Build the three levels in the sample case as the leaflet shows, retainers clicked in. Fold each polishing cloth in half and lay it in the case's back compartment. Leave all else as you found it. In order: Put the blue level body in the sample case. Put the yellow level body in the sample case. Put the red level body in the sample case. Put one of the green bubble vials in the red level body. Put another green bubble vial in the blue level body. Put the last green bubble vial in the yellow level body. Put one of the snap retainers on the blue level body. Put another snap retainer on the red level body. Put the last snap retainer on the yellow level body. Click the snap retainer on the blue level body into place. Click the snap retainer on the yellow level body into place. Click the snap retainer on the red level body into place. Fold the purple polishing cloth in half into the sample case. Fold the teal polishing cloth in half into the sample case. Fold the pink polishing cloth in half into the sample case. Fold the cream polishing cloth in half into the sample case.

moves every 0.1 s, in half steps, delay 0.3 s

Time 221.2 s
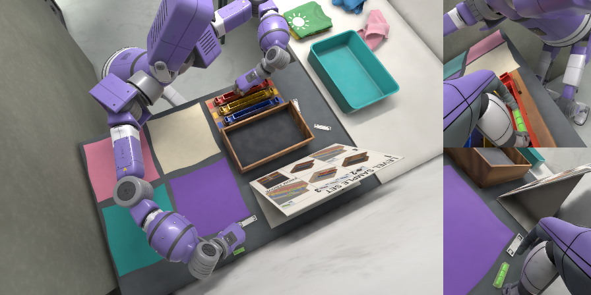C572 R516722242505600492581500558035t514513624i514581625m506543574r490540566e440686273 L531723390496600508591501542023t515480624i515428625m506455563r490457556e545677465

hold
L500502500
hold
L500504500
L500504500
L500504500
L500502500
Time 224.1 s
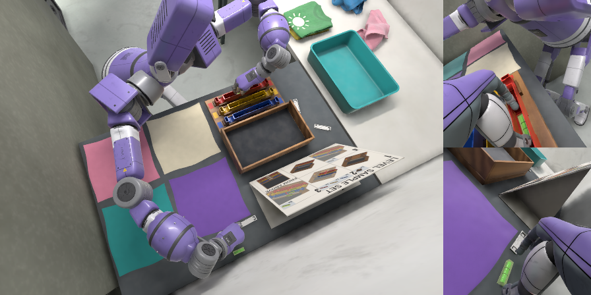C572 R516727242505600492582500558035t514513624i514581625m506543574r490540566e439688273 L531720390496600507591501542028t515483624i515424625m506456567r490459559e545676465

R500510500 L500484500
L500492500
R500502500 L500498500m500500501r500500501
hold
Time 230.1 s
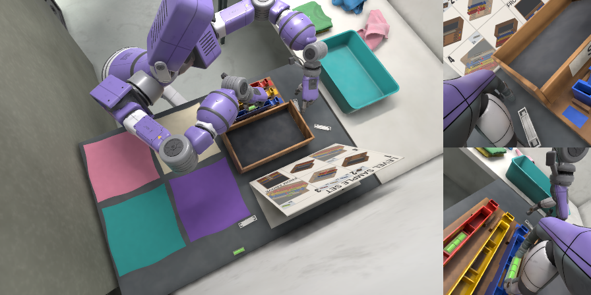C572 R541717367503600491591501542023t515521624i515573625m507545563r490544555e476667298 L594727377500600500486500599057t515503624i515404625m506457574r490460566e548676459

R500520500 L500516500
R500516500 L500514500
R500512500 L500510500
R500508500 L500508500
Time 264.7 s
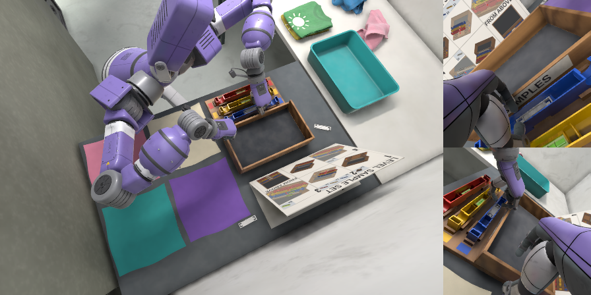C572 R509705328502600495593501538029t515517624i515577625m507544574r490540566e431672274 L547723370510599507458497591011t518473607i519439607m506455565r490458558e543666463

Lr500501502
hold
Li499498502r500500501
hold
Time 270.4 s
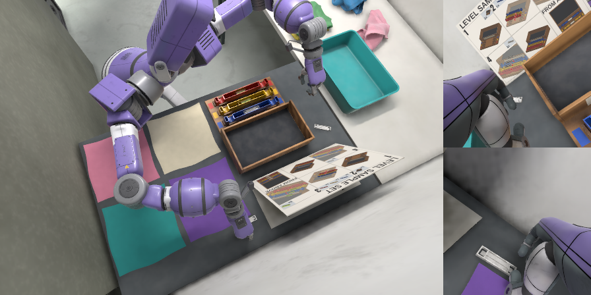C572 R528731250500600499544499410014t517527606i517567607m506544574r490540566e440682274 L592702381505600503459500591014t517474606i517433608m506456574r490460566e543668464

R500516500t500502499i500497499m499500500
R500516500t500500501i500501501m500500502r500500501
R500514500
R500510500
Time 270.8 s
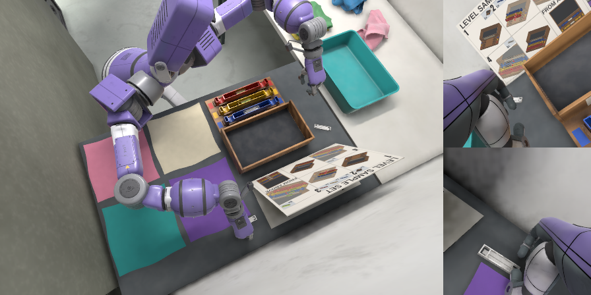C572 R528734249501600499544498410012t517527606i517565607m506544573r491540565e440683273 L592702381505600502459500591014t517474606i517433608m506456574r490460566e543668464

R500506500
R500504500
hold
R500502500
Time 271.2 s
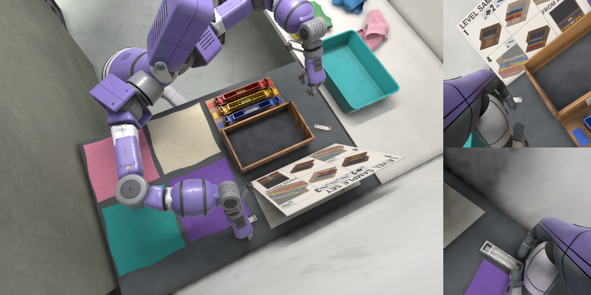C572 R528736249501600499544498410012t517528607i518566608m506544574r490540566e440684273 L592702381505600503459500591014t517474606i517433608m506456574r490460566e543668464

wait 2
Rt500503500i500497500
R500502500t500505500i500495500
hold
Ri501495500
Rt500501500i501495500
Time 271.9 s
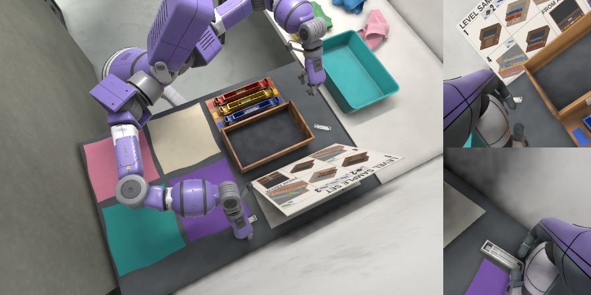C572 R528736249501600499544498410011t517529607i518566608m506544574r490540566e440684273 L592702381505600503459500591014t517474606i517433608m506456574r490460566e543668464

Rt500499499i500497499m500500499
Rt501502498i501495498m500500497r500500497
Rt501504498i501495497
Rm500500497r500500497
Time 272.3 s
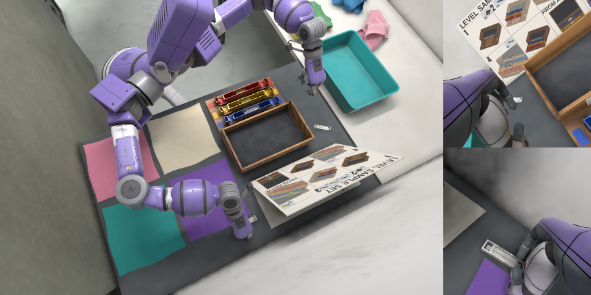C572 R528736249501600499544498410005t517532607i518561609m506544574r490540566e440684273 L592702381505600502459500591014t517474606i517433608m506456574r490460566e543668464

Rm500500497r500500497
Rm500500497
Rm500500497r500500497
hold
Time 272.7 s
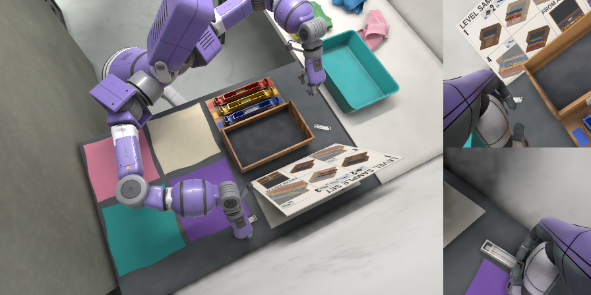C572 R528736249501600499544498410005t518532607i518560608m506544571r490540563e440684273 L592702381505600502459500591014t517474606i517433608m506456574r490460566e543668464

Rm500500497r500501498
R500500500
R500494500
R500486500m500501498r500501499
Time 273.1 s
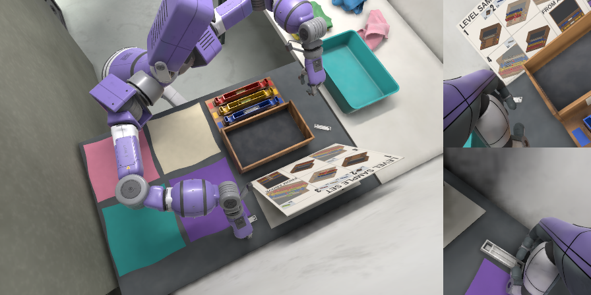C572 R528736249501600499544498410005t518532607i518560608m506544567r490540559e440684273 L592702381505600502459500591014t517474606i517433608m506456574r490460566e543668464

R500480500
R500480500
R500480500
R500480500
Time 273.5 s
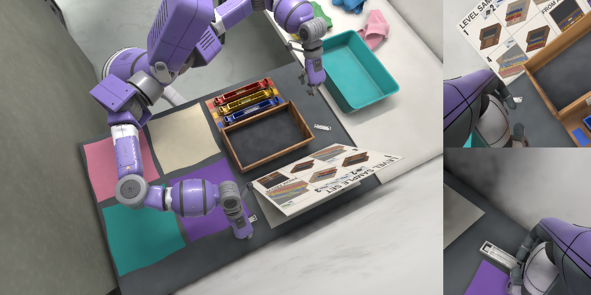C572 R528734249501600499544498410006t518532607i518560608m506545565r490542558e440684273 L592702381505600502459500591014t517474606i517433608m506456574r490460566e543668464

R500480500
R500482500
R500488500
hold
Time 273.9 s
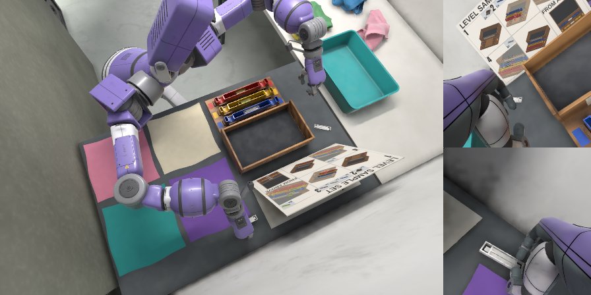C572 R528730249501600499544498410006t518532607i518560608m506545564r490542558e440682273 L592702381505600502459500591014t517474606i517433608m506456574r490460566e543668464

hold
hold
R496486509
R490468518
R481446533500498500500e485472500
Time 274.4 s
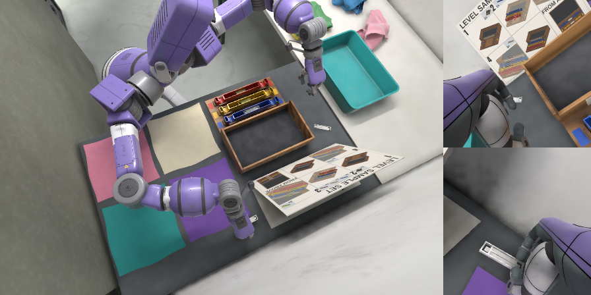C572 R528728249501600499544498410006t518532607i518560608m506545564r490542558e440681274 L592702381505600503459500591014t517474606i517433608m506456574r490460566e543668464

R477438549500496500500e478468499
R472440571502488501500e471468501
R470450590501480503500e470472500
R466456599503476503500
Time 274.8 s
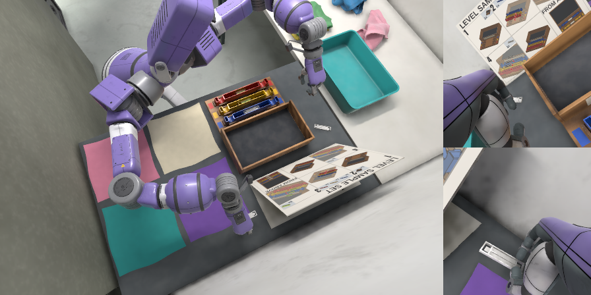C572 R525719256501600498545498411006t518532607i518560608m506545564r490542558e437677273 L592702381505600502459500591014t517474606i517433608m506456574r490460566e543668464

R469458602503476503500
R478466606503476503500
R493470612501474503500
R508480612502474501500e531474513
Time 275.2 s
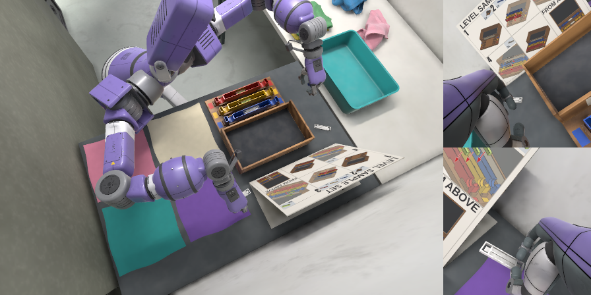C572 R518709275500600499558499419006t518532607i518560608m506545564r490542558e432672274 L592702381505600503459500591014t517474606i517433608m506456574r490460566e543668464

R518488610502476501500e543476516
R520492596502478501500e543480516
R517494581502482501500e540482517
R512494559502486501500
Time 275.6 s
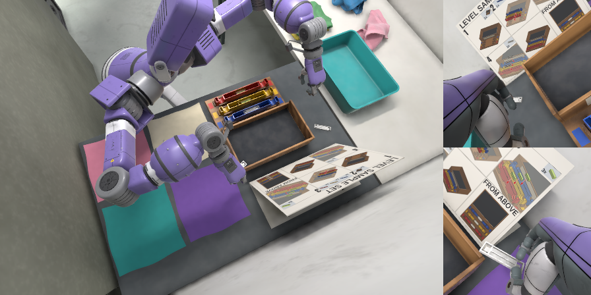C572 R519705298500600500572500430006t518532607i518560608m506545564r490542558e437667276 L592702381505600503459500591014t517474606i517433608m506456574r490460566e543668464

R509496541500490500500 L500500500
R506498522
hold
hold
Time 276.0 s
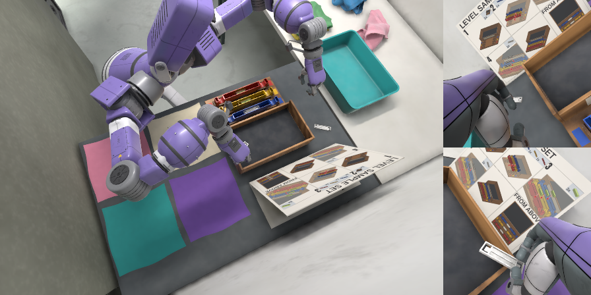C572 R522703310499600500578500438006t518532607i518560608m506545564r490542558e443665278 L592702381505600503459500591014t517474606i517433608m506456574r490460566e543668464

R499500497502500501500
hold
R500500500
hold
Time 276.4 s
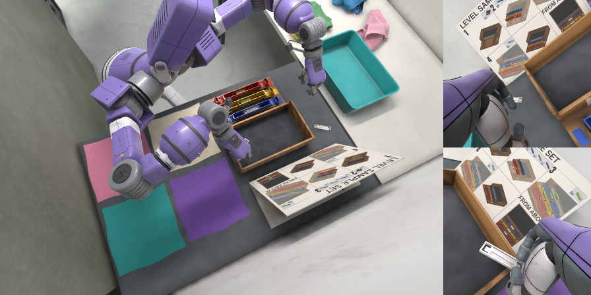C572 R522703312499600500579500439006t518532607i518560608m506545564r490542558e444664279 L592702381505600502459500591014t517474606i517433608m506456574r490460566e543668464

B499501499
B497505495
B495509490
B493514486
B492517482
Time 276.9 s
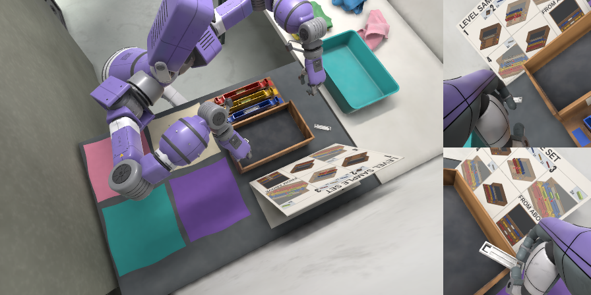C572 R522703312499600501579501438006t518532607i518560608m506545564r490542558e444664280 L592702381505600503459500591014t517474606i517433608m506456574r490460566e544668464

B490521479
B489524475
B487528472
B486530469
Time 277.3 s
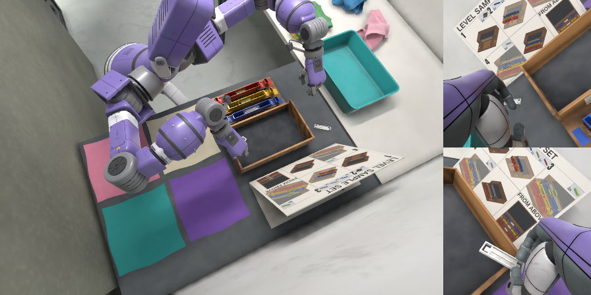C572 R519703315499600500576501435006t518532607i518560608m506545564r490542558e441664284 L592702380505600502463500593014t517474606i517433608m506456574r490460566e547668465

B484533466
B484535464
B483537462
B482539460
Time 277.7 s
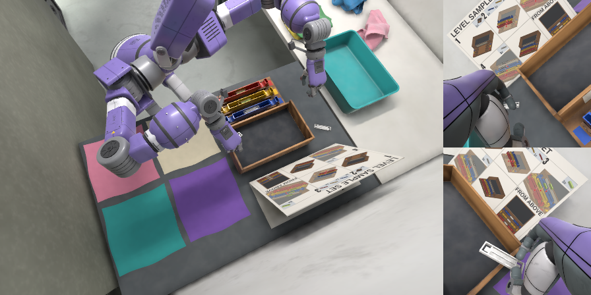C572 R513703321499600501570501428006t518532607i518560608m506545564r490542558e432664299 L593702379505600502472500596014t517474606i517433608m506456574r490460566e556668468

B482540459
B481541457
B481541458
B481541458
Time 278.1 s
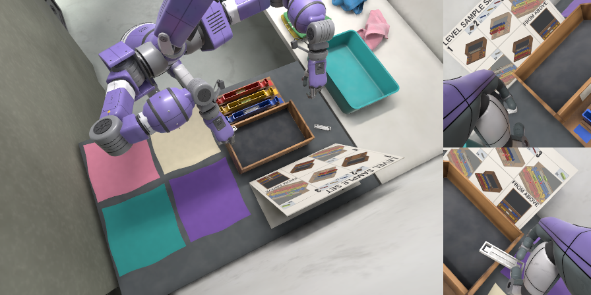C572 R507703329500600501561501421006t518532607i518560608m506545564r490542558e424664317 L593702377505600501483500599014t517474606i517433608m506456574r490460566e567668470

B481542457
B481541458
B482539460
Rt499504497i500496499 B483537462
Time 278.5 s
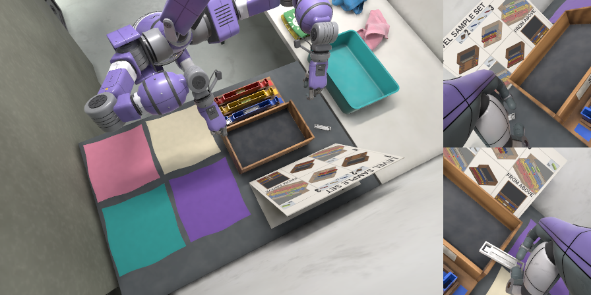C572 R502703338500600501551501414006t518532607i518560608m506545564r490542558e418664336 L593702376505600501495500600014t517474606i517433608m506456574r490460566e578668471

B484536463
B485533466
B485531468
B486528471
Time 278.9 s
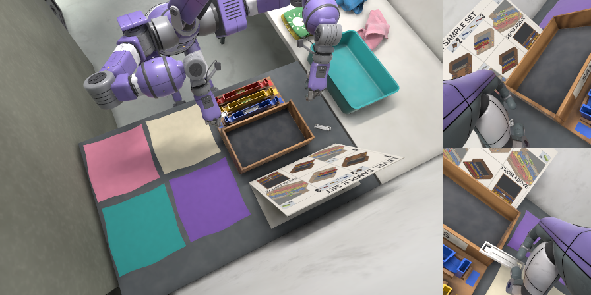C572 R499703347500600501541501409006t517532606i518561609m506545564r490542558e415664354 L593702375505600500506500600014t517474606i517433608m506456574r490460566e589668471

B488525474
B490521478
B492517482
B493514486
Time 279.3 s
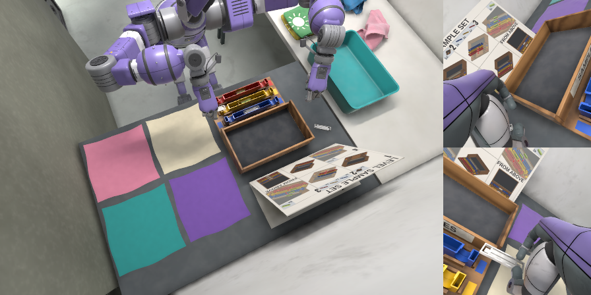C572 R497703354500600501533501406005t517532606i518561609m506545564r490542558e413664369 L593702374505600499515500599014t517474606i517433608m506456574r490460566e597668470

B495510490
B497506494
hold
hold
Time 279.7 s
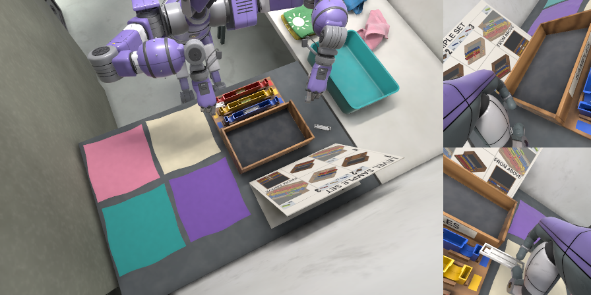C572 R496703358500600501529501404005t517532606i518561609m506545564r490542558e413664376 L593702373505600499519500598014t517474606i517433608m506456574r490460566e601668469

hold
hold
R512504514499498502500 L515506491t500501500i500499500
R527508529498496504500t501503499i501494497 L528512481499500502500i500498500
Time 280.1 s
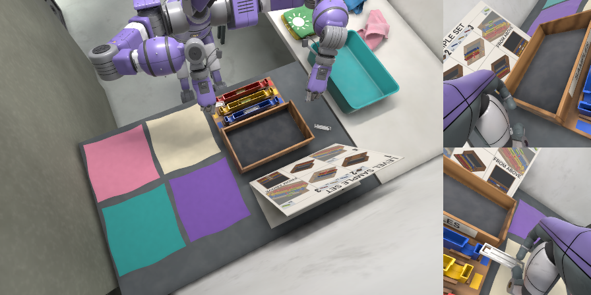C572 R496703358500600501528501404005t517532606i518561609m506545564r490542558e413664376 L593702373505600499520500598014t517474606i517433608m506456574r490460566e602668469

R546514546496494505500 L546520470
R557518559495492507500 L560524461500500504500t500501500
R568520570495492507500e585480495 L573528451500500504500
R572522576497490507500e599476503 L579532447498500504500
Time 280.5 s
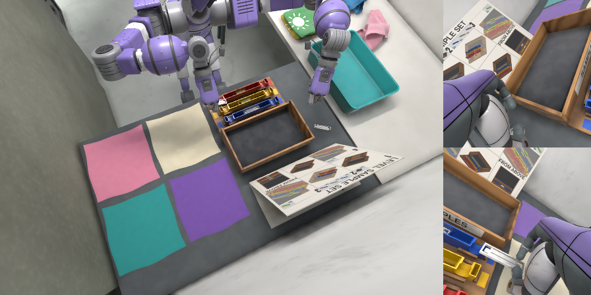C572 R500705363498600499531500405006t518532607i518561609m506545564r490542558e419663375 L598704369504600499520500598016t517475606i517431608m506456574r490460566e601668466

R575526578497490507500 L582538446498500504500
R570530571495492507500 L579542449498498504500
R556534552496494505500 L565558456
R543538538 L549570467
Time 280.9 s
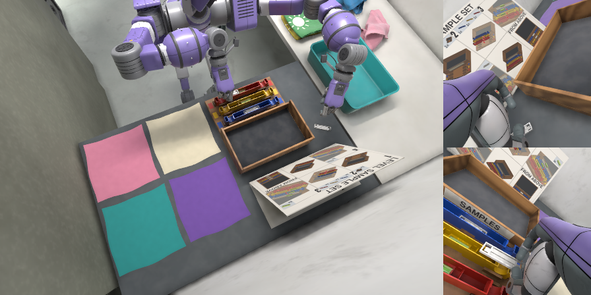C572 R513709376493600496536499407006t518532607i518560609m506545564r490542558e433660375 L611710360501600499520501598017t517475606i517431608m506456574r490460566e600669456

R528532521 L534568477
R517524512 L524556484
L515538491
L509524495500500500500
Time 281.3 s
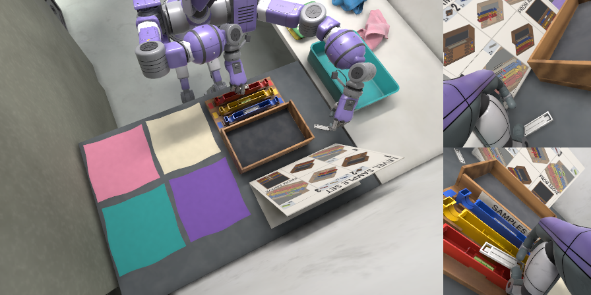C572 R524717387490599493539498408006t518532607i518560609m506545564r490542558e453661377 L624724352500600499519501598017t517475606i517431608m506456574r490460566e595678439

R500500500 L505512498
hold
hold
hold
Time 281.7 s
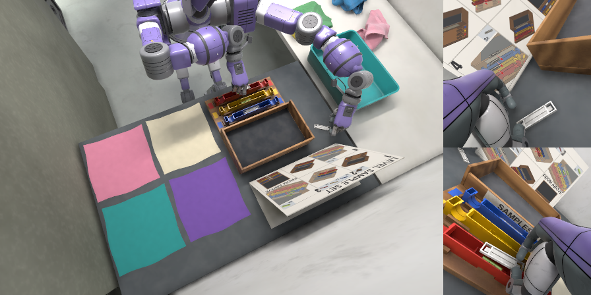C572 R525718387491599494539498408006t518532607i518560609m506545564r490542558e454662377 L627730350500600499519501598017t517475606i517431608m506456574r490460566e593682435

L500502500
L501504498
L501508498
L500512500
L500514500
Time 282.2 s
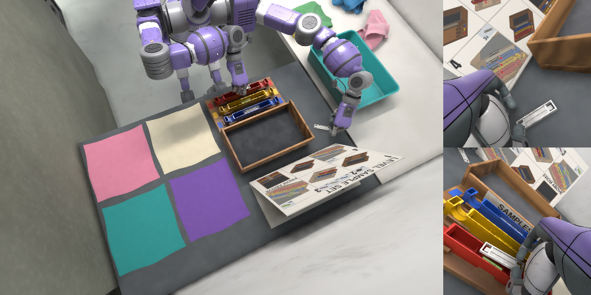C572 R525718387491599494539498408006t518532607i518560609m506545564r490542558e454662377 L627730350500600499519501598017t517475606i517431608m506456574r490460566e593682434

L502514501
L500516500
L500516500
L500514500
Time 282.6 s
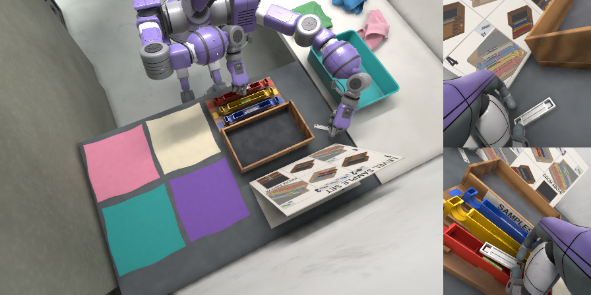C572 R525718387491599494539498408006t518532607i518560609m506545564r490542558e454662377 L627732350500600499519501598017t517475606i517431608m506456574r490460566e593683434

L500510500498500499500
L500506500
L502504501
hold
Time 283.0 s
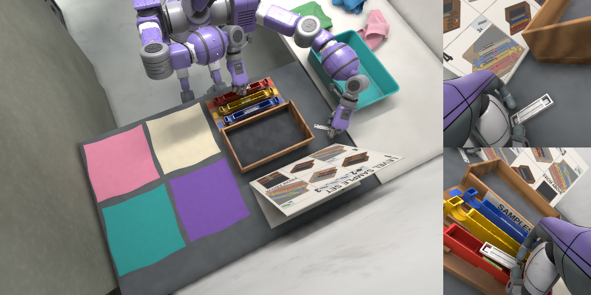C572 R525718387491599494539498408006t518532607i518560609m506545564r490542558e454662377 L627736350500600499519501598017t517475606i517431608m506456574r490460566e594685435

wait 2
Lt501495500i501505500
hold
L499502502i500505500
Lt500498500i500505500
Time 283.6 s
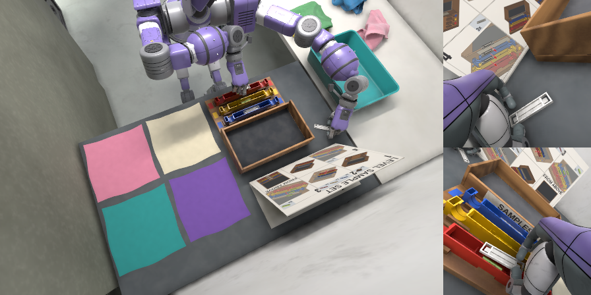C572 R525718387491599494539498408006t518532607i518560609m506545564r490542558e454662377 L627736350500600498519502598017t517475606i517431608m506456574r490460566e594685435

Li500505500
Lt500499500i501505500
Lt500497500i501505500
Li500501500
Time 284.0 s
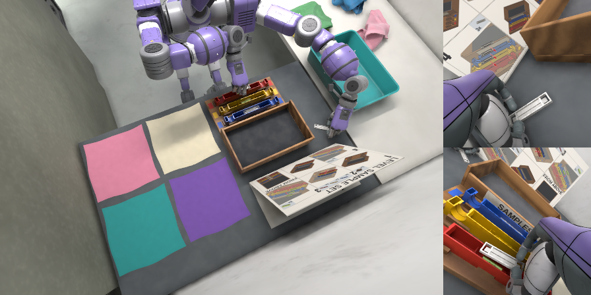C572 R525718387491599494539498408006t518532607i518560609m506545564r490542558e454662377 L627736350500600498519502598008t518470607i518437608m506456574r490460566e594685436

Lt500499499i500502499r500500499
Lt500497498i500504498m500500497r500500497
Rt499503498i501495497
Lt500496499i501505498m500500497r500500497
Lm500500497r500500497
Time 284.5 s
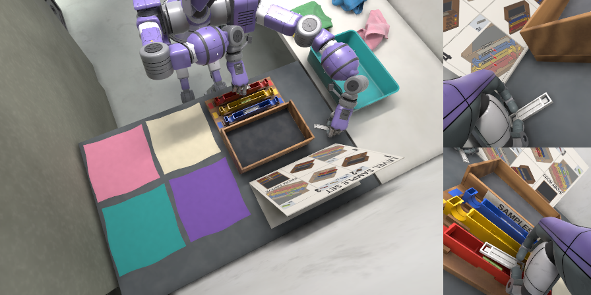C572 R525718387491599494539498408006t518532607i518560609m506545564r490542558e454662377 L627736350500600498519502598006t518469607i518440608m506456574r490460566e594685436

Lt500497498m500500497
Lm500500497r500500497
hold
Lm500500497r500499498
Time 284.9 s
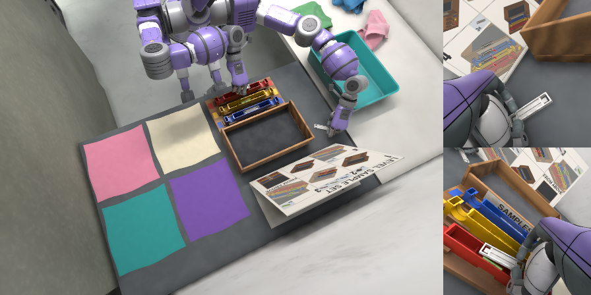C572 R525718387491599494539498408006t517532607i518560609m506545564r490542558e454662377 L627736350500600498519502598006t518469607i518440608m507456570r490460562e594685436

hold
hold
Lm500499498r500499499
hold
hold
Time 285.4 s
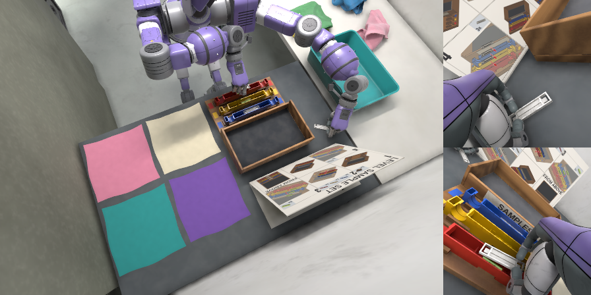C572 R525718387491599494539498408006t517532607i518560609m506545564r490542558e454662377 L627736350500600498519502598005t518468607i518440608m507456566r490459559e594685436

L501494498
L501486498
L500480500
L500478500
L500480500
L500480500
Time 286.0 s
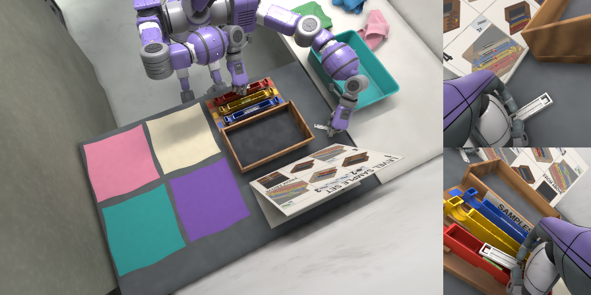C572 R525718387491599494539498408006t517532607i518560609m506545564r490542558e454662377 L627735350500600498519502598006t518468607i518440608m507455564r490458558e594684435

L496476505
L492468508
L486454513
L480442517
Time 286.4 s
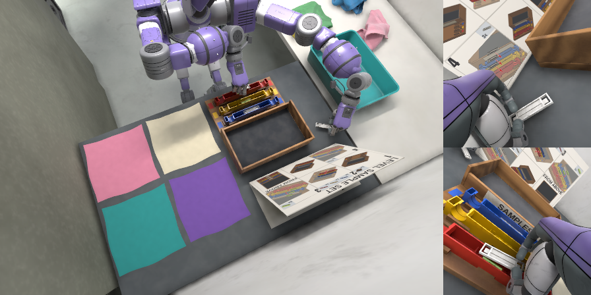C572 R525718387491599494539498408006t517532607i518560609m506545564r490542558e454662377 L627731350500600498519502598006t518468607i518440608m507455564r490458558e594683435

L471436527500502500500
L462440534
L449450543502502501500
L442464549503504499500
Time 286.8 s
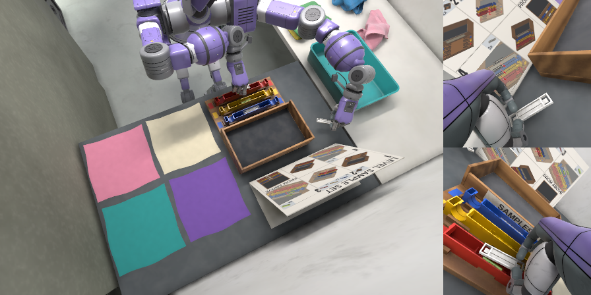C572 R525718387491599494539498408006t517532607i518560609m506545564r490542558e454662377 L623721353500600498519502598006t518468607i518440608m507455564r490458558e597675443

L439472552
L436476553501504498500
L432480551502504501500
L429484548502506501500
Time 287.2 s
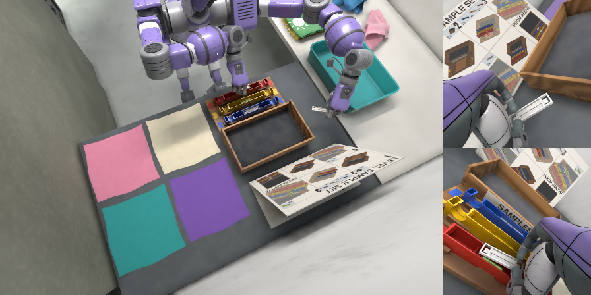C572 R525718387491599494539498408006t517532607i518560609m506545564r490542558e454662377 L613711362501600499521501598006t518468607i518440608m507455564r490458558e601670458

L425494542503506499500
L421502538501506498500
L422504534
L425504533500504500500
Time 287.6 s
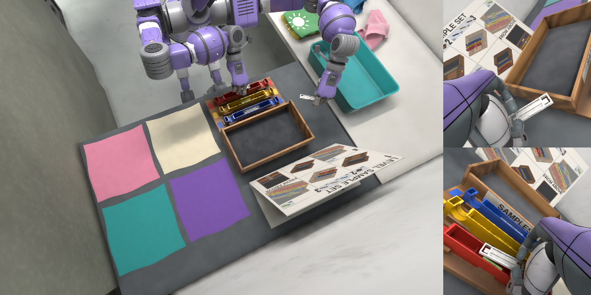C572 R525718387491599494539498408006t517532607i518560609m506545564r490542558e454662377 L599707373502600499524500597006t518468607i518440608m507455564r490458558e602671470

L435504529500504500500
L449504524500504500500
L462504517
L474502510
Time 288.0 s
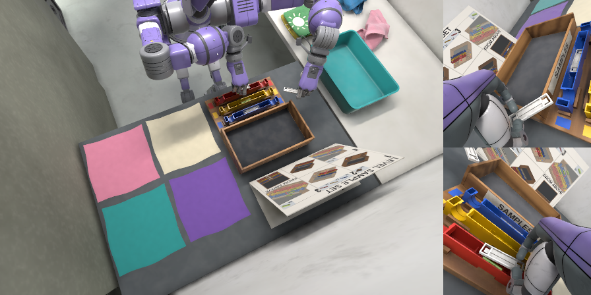C572 R525718387491599494539498408006t517532607i518560609m506545564r490542558e454662377 L583708380503600499527500596006t518468607i518440608m507455564r490458558e603672475

hold
L497500501
hold
hold
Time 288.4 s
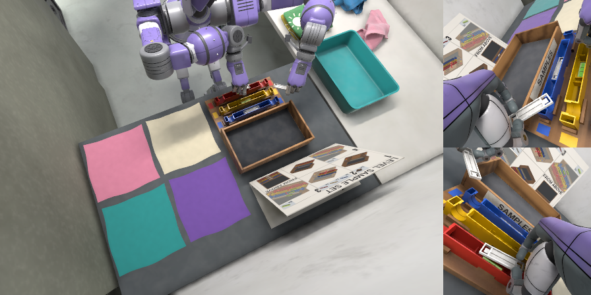C572 R525718387491599494539498408006t517532607i518560609m506545564r490542558e454662377 L576708383504600499528500596006t518468607i518440608m507455564r490458558e603673477

R500502500 L500500500
R500504500
R500506500
R500508500
R500508500
